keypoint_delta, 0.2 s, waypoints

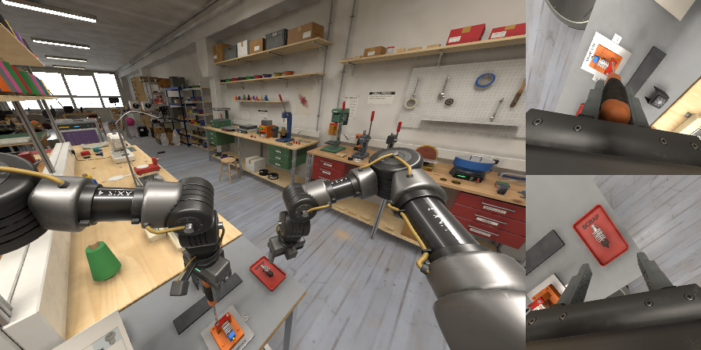R 66 526 461, -11 95 29, 93 0 36, 70. L -134 463 296, 0 100 0, -87 0 50, 29. Base. Camera 673, 0 40 91, 100 0 0

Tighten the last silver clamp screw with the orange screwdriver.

L500504500527500489473500512
